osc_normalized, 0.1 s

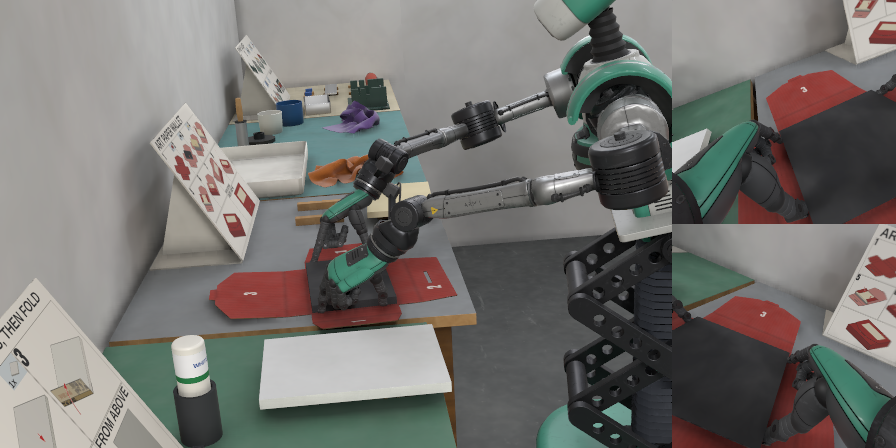R 596 196 16, -6 34 -94, 97 26 3, 70, tips 11 -10 122, 15 106 124, 6 44 75, -10 40 66, -21 39 59. L 541 413 15, 10 -32 -94, -96 -27 -1, 64, tips 16 9 122, 15 -97 126, 6 -44 75, -10 -40 66, -21 -39 60. Base. Camera 236 1759 618, 22 -92 -31, -98 -20 -8

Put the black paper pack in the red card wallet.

[0.011, -0.032, 0.000, -0.005, 0.000, 0.001, -0.41, 0.000, 0.000, 0.000, 0.000, 0.000, 0.000, 0.000, 0.000, 0.000, 0.000, 0.000, 0.000, 0.000, 0.000, 0.000, -0.008, 0.030, 0.000, 0.000, 0.000, 0.000, -0.28, 0.000, 0.000, 0.000, 0.007, -0.003, 0.000, 0.000, 0.000, 0.000, 0.000, 0.000, 0.000, 0.000, 0.000, 0.000, 0.000, 0.000, 0.000]
